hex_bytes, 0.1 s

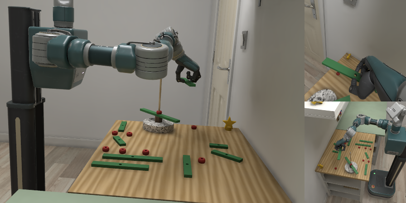R 158 189 1291, -2 97 26, 100 -1 8, 10, tips 17 28 107, 18 63 108, 6 44 68, -10 42 60, -21 40 54. Base. Camera 409, 1 21 98, 100 -5 0

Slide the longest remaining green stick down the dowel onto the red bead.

85A7927AB83C800717ED8800800800800800800800800800800800800800800800800800800
